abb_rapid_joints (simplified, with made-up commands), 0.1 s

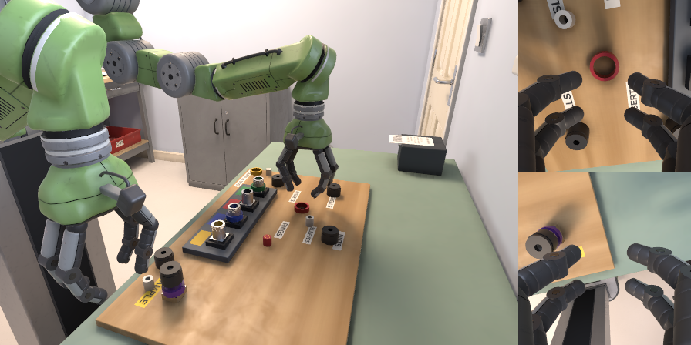R joints 12 -34 95 50 122 145 -146, 444 -272 108, 0 0 -100, -24 -97 0, 40, tips 18 -28 147, 18 28 147, -18 28 147, -18 -28 146. L joints -8 14 56 33 46 -129 44, 594 122 64, 0 0 -100, -98 19 0, 40, tips 18 28 147, 18 -28 147, -18 -28 146, -18 28 147. Torso joints 734. Base. Camera 729 -501 374, -33 85 -40, 94 35 -2
T_ROB_R: MoveAbsJ [11.7,-33.7,95.2,50.0,122.2,145.1,-145.8], v10, fine, tool0;
T_ROB_R: g_MoveTo 39.7;
T_ROB_R: Set_thumb [18.5,-27.7,146.7];
T_ROB_R: Set_index [18.4,27.9,146.9];
T_ROB_R: Set_middle [-18.4,27.6,146.8];
T_ROB_R: Set_ring [-18.4,-27.6,146.5];
T_ROB_L: MoveAbsJ [-8.3,14.1,55.8,33.0,46.4,-129.0,43.6], v10, fine, tool0;
T_ROB_L: g_MoveTo 39.6;
T_ROB_L: Set_thumb [18.4,27.6,146.5];
T_ROB_L: Set_index [18.4,-27.9,146.6];
T_ROB_L: Set_middle [-18.4,-27.8,146.5];
T_ROB_L: Set_ring [-18.4,27.7,146.7];
Set_torso [734.3];
Set_base [0.0,0.0,0.0];

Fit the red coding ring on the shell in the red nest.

T_ROB_R: MoveAbsJ [11.7,-33.6,95.2,50.0,122.2,145.1,-145.8], v10, fine, tool0;
T_ROB_R: g_MoveTo 39.6;
T_ROB_R: Set_thumb [18.5,-27.8,146.7];
T_ROB_R: Set_index [18.4,27.7,146.9];
T_ROB_R: Set_middle [-18.4,27.9,146.9];
T_ROB_R: Set_ring [-18.4,-28.0,146.5];
T_ROB_L: MoveAbsJ [-8.4,14.4,54.1,33.4,45.2,-127.1,42.5], v80, fine, tool0;
T_ROB_L: g_MoveTo 39.7;
T_ROB_L: Set_thumb [18.4,27.5,146.4];
T_ROB_L: Set_index [18.4,-28.6,146.5];
T_ROB_L: Set_middle [-18.4,-27.6,146.5];
T_ROB_L: Set_ring [-18.4,27.3,146.2];
Set_base [0.1,0.1,0.0];
